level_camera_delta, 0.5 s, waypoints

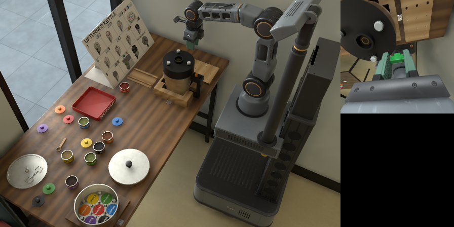R 108 1151 1340, 0 100 1, 49 -1 87, 29. Base. Camera 1420, 0 78 62, 100 0 0

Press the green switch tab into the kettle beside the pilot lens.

R530540400500499500472 B501500500
